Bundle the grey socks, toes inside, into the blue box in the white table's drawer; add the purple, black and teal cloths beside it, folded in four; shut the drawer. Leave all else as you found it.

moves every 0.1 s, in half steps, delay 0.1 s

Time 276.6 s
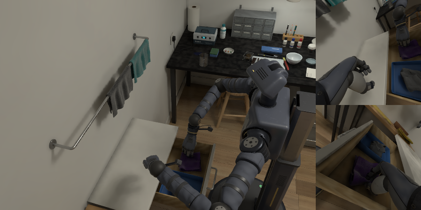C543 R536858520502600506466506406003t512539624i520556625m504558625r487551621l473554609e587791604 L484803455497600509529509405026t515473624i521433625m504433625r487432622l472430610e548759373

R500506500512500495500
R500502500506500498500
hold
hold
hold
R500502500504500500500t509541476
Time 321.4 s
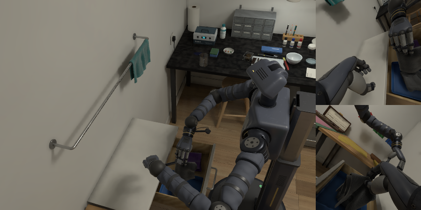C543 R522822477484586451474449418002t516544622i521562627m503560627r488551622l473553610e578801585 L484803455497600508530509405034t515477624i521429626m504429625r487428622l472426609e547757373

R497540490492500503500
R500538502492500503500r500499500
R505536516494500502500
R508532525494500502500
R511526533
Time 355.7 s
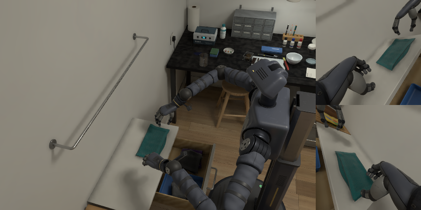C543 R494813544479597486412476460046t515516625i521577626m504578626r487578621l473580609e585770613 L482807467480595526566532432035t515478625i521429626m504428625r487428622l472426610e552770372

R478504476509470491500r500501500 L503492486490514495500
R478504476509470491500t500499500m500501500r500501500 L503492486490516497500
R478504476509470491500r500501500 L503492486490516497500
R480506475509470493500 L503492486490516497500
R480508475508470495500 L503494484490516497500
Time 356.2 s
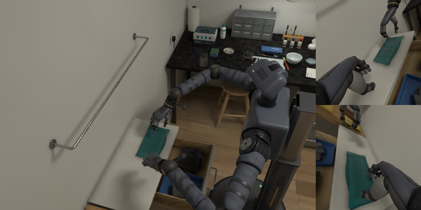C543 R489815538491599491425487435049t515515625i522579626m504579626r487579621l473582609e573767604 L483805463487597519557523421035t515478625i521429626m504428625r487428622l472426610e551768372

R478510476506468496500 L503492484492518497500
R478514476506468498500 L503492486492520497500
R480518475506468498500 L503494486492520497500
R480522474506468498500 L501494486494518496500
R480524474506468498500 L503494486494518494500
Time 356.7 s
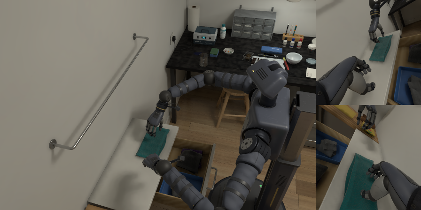C543 R483819530497600495450494414049t515515625i522579626m504579626r487580621l473582609e564769591 L484804458493599513541514410035t515478625i521429626m504428625r487428622l472426610e550767373

R480522477504472498500 L503494486494518496500
R482520481504476498500 L501496488494516496500
R487516485504480500500 L503498492494512498500
R491510489502486500500 L502498494496508498500
hold
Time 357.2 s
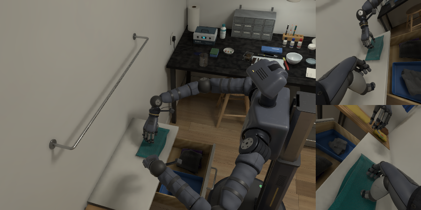C543 R479824526499600498468498405049t515515625i522579626m504579626r487580621l473582609e557771578 L484803455497600508530509405035t515478625i521429626m504428625r487428622l472426610e548768375

R500502500
hold
hold
hold
R500504500
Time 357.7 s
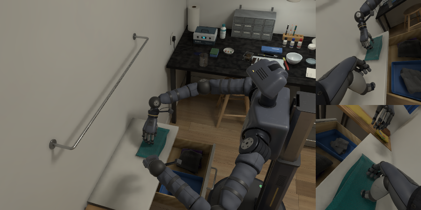C543 R478824525499600498469498405049t515515625i522579626m504579626r487580621l473582609e557771578 L484803455497600508529508405035t515478625i521429626m504428625r487428622l472426610e547768375

R500508500
R500510500
R500510500
R500512500
R500512500
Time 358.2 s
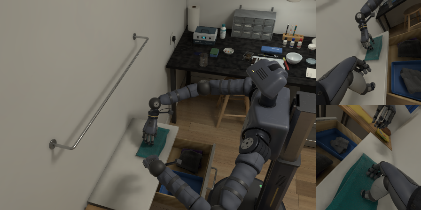C543 R478827525500600498469498405049t515515625i522579626m504579626r487580621l473582609e557772577 L484803455497600508529508405035t515478625i521429626m504428625r487428622l472426610e547768375

R500512500
R500510500e498496498
R500510500502498500500
R500512502i499501500 L500500500
R502512502500500500500
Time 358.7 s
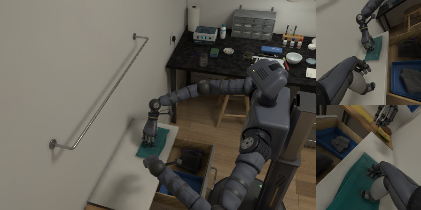C543 R478829525499600498470498405049t515515625i521579626m504579625r487580621l473582609e556772576 L484802455497600508529508405035t515478625i521429626m504428625r487428622l472426610e547768375

R500500500m501501500
Rt500500499
hold
Rm500501500
hold
hold
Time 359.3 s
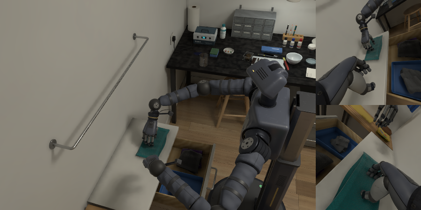C543 R478828525499600498469498405050t515514624i521579626m504579625r487580621l473582609e556772576 L484802455497600508529508405035t515478625i521429626m504428625r487428622l472426610e547768375

R502504502
hold
R500506500t501499501
R500506500t501499501i501501499
Rm499501500
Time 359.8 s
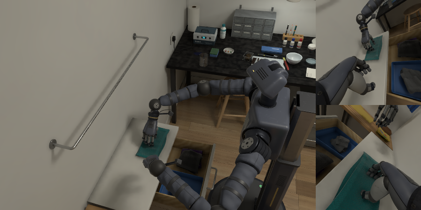C543 R478828525499600498469498405050t515515624i521579625m504579625r487580621l473582609e556772576 L484802455497600508529508405035t515478625i521429626m504428625r487428622l472426610e547768375

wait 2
R502508502
Rt500503500i500499501m501500500r500495500l500495500
Rt501512499i500495501m501497500
Rt502520496i499490499m500495499
R500508500t502523495i499488498m500493499r500497500l499497500
Rt501517496i500489498m500493499r500496500l499496500
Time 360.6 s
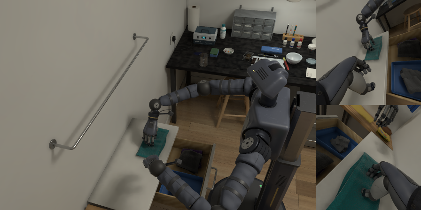C543 R478829525499600498469498405031t516528622i521573625m504576624r487575621l473577609e557772576 L484802455497600508529508405035t515478625i521429626m504428625r487428622l472426610e547768375

Rt500506499i500494499m500494500r500495500l500495500
Rt500500501i500496500r500495500l500494500
Rt500496502i500498501m500497501r500495500l500495500
R500508504t499494502i500499501r500496500l500496500
Rt499494502r500496500l500497500
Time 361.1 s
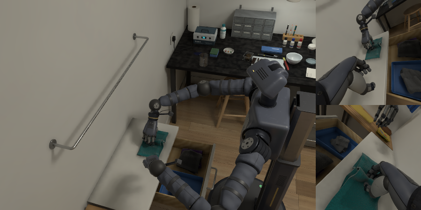C543 R478829525499600498469497405016t516536621i521567624m504569624r487567621l472569609e556773576 L484802455497600508529508405035t515478625i521429626m504428625r487428622l472426610e548768375

Rt499495502l500497500
Rt500495501i500501500r500498500
Rt500496501l500499500
R500508504t500495502r500502500l500502500
Rt500497502i500502501m500501501r500501500l500501500
Rt500505499i500498500m500499500r500499500
Rt501512496i500493499m500496499l500498500
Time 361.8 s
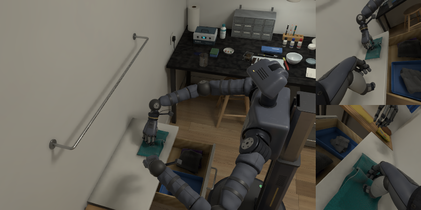C543 R478829525499600498469498405019t516534623i521567625m504568625r487564622l473567609e556773576 L484802455497600508529508405035t515478625i521429626m504428625r487428622l472426610e547768375

Rt501510497i500494499r500498500
Rt501512496i500492498m500495499
Rt501512496i500491498m500495499r500499500l500499500
Rt501512496r500499500l500499500
Ri500491498m500495499r500498500l500498500
Rt501512495i499490497r500498500l500498500
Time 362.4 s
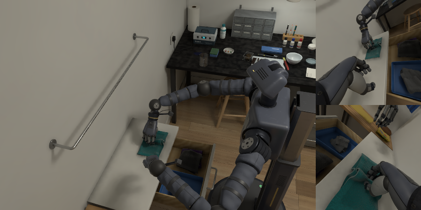C543 R478829525499600498469497405008t516541621i521563625m504564624r487561622l473563609e556773576 L484802455497600508529508405035t515478625i521429626m504428625r487428622l472426610e547768375

Rm500495499r500498500l500498500
Rt501513495
Ri500490497
Rm500495499r500499500l500499500
Ri500489497r500498500
hold
Rt502514495m501495498
Rl500499500
hold
Rm500494498r500499500
hold
Ri499488496
hold
R502504504
R502496504
R500488502502500498500t502514494r500499500
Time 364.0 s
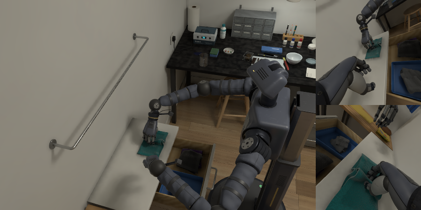C543 R479828525499600498470498405007t516541622i520563625m504562625r487559622l473560609e557772577 L484803455497600508529508405035t515478625i521429626m504428625r487428622l472426610e547768375

R500482502
R502478500
R502476500
R500478500498500502500
R500484500l500499500
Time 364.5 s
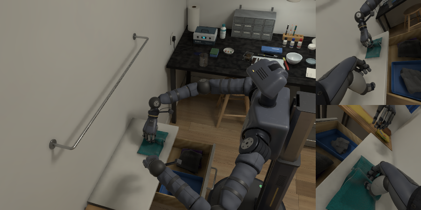C543 R479824525500600498469498405006t516541622i520563625m504562624r487559622l473560609e557770578 L484802455497600508529508405035t515478625i521429626m504428625r487428622l472426610e547768375

R500488500
hold
R502496500
hold
R500500500
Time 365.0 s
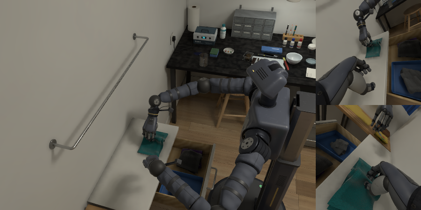C543 R479821525499600498470498405006t516541622i520563625m504562625r487559622l473559609e557769579 L484803455497600508529508405035t515478625i521429626m504428625r487428622l472426610e547768375

hold
hold
hold
R502486500498500500500
R502468500
R504450498496502500500
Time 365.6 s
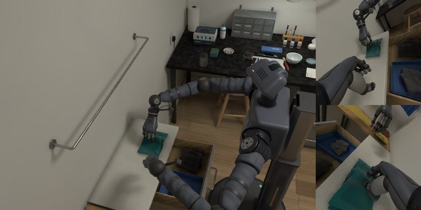C543 R479817525499600497469497405006t516541622i520563625m504562625r487559622l473559609e557768579 L484803455497600508529508405035t515478625i521429626m504428625r487428622l472426610e547768375

R508440493
R511436491496500500500e504466520
R515436489496500500500e504466520
R523438486496500500500
R530440480494500502500
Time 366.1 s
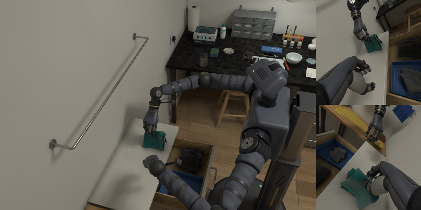C543 R482802522498600493469493405006t516541622i520563625m504562625r487559622l473559609e558761585 L484803455497600508529508405035t515478625i521429626m504428625r487428622l472426610e548768375

R534454475494500502500
R538468473494500500500t502514494
R546480468492500501500
R551486464492500503500
R555492462492500503500e516502525
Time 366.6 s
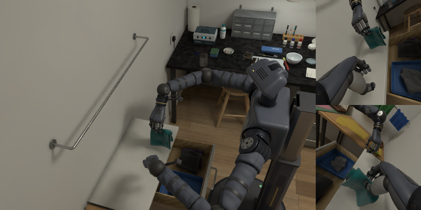C543 R494794514496599488469487406006t516541622i520563625m504562625r487559622l473559609e562760592 L484803455498600508529508405035t515478625i521429626m504428625r487428622l472426610e547768375

R557494459492500503500e516502523
R555496460492500503500e513508517
R553502460490500503500e511510513
R555510460490500503500e513512515
R555516462488500501500e513518513
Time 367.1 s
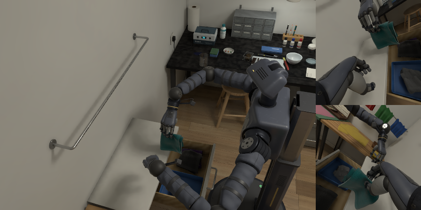C543 R508794503493598480469479407006t516542622i520563625m504562625r487559622l473559609e566762597 L484803455498600508529508405035t515478625i521429626m504428625r487428622l472426610e547768375

R553520460488500503500
R549526462490500503500
R543532462490500503500
R535534463488500503500
R527540464486498505500
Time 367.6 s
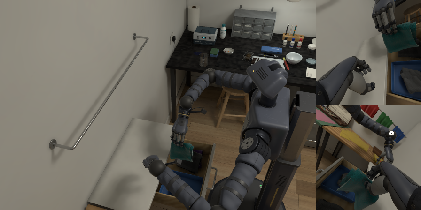C543 R520801492491595471470469410006t516542622i520563625m504563625r487559622l473559609e568769598 L484802455497600508529508405035t515478625i521429626m504428625r487428622l472426610e547768375

R519544466486500505500
R514546469486500503500
R508544471488500503500
R502536480490500503500
R501526486494500502500
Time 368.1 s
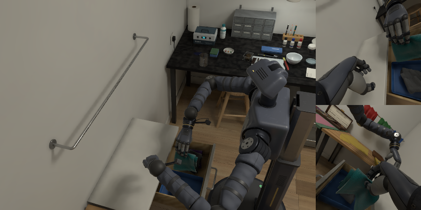C543 R524813484488591460471458414006t516542621i520563625m504562625r487559622l473559609e571781595 L484803455497600508529508405035t515478625i521429626m504428625r487428622l472426610e547768375

hold
R500504498
hold
hold
hold
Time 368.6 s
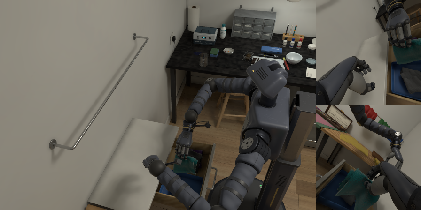C543 R523814483488591459472458414006t516542621i520563625m504562625r487559622l473559609e571782594 L484803455497600508529508405035t515478625i521429626m504428625r487428622l472426610e547768375

hold
hold
hold
hold
hold
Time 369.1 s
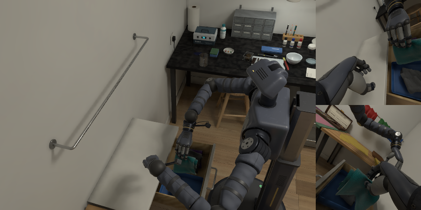C543 R524814483488591459472458414006t516542621i520563625m504562625r487559622l473559609e571782594 L484803455497600508529508405035t515478625i521429626m504428625r487428622l472426610e547768375

hold
hold
hold
hold
hold
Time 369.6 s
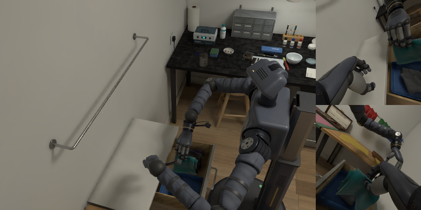C543 R524814483488591459472458414006t516542621i520563625m504562625r487559622l473559609e571782594 L484803455497600508529508405035t515478625i521429626m504428625r487428622l472426610e547768375

hold
hold
hold
R500506496496500502500
R497512490494500502500
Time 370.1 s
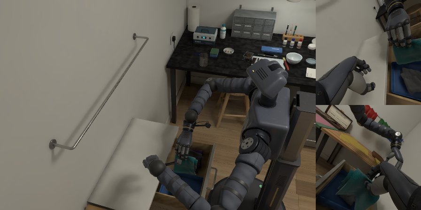C543 R523815482487590458472456415005t516542621i520563625m504562625r487559622l473559609e571783594 L484803455497600508529508405035t515478625i521429626m504428625r487428622l472426610e547768375

R495522484492500503500
R492528481490500505500e503522486
R493534483488500505500
R495534486490500505500
R497536488492500503500
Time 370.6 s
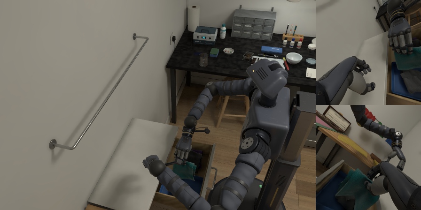C543 R522822478484586451474449418005t516542621i520562625m504562625r487559622l473559609e573789591 L484803455497600508529508405035t515478625i521429626m504428625r487428622l472426610e547768375

R497536490494502502500
R500538496494502502500
R502534506494500502500
R506528520
R508524529
